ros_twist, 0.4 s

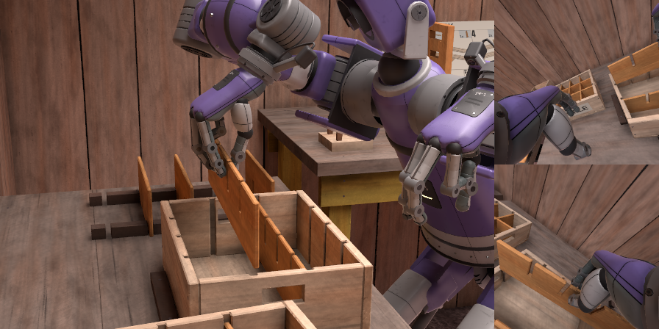R 511 48 204, -1 1 -100, 95 -31 -1, 2, tips 14 30 124, 23 48 124, 5 47 125, -10 43 55. L 416 367 222, 6 -5 -100, -100 -2 -6, 64, tips 15 -7 125, 24 -85 126, 7 -86 125, -10 -40 66. Base. Camera 1029 908 506, -52 -80 -29, -84 55 0

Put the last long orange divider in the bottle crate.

right_twist: {linear: {x: 0.000, y: 0.002, z: -0.017}, angular: {x: 0.04, y: -0.05, z: -0.04}}
right_gripper: {position: 0.000}
right_thumb: {thumb_x: 0.000, thumb_y: 0.000, thumb_z: 0.000}
right_index: {index_x: -0.002, index_y: -0.002, index_z: -0.002}
right_middle: {middle_x: 0.000, middle_y: 0.000, middle_z: 0.000}
right_ring: {ring_x: 0.000, ring_y: 0.000, ring_z: 0.000}
left_twist: {linear: {x: 0.000, y: 0.000, z: 0.000}, angular: {x: 0.00, y: 0.00, z: 0.00}}
left_gripper: {position: 0.063}
left_thumb: {thumb_x: 0.000, thumb_y: 0.000, thumb_z: 0.000}
left_index: {index_x: 0.000, index_y: 0.000, index_z: 0.000}
left_middle: {middle_x: 0.000, middle_y: 0.000, middle_z: 0.000}
left_ring: {ring_x: 0.000, ring_y: 0.000, ring_z: 0.000}
cmd_vel: {linear: {x: 0.000, y: 0.000}, angular: {z: 0.000}}
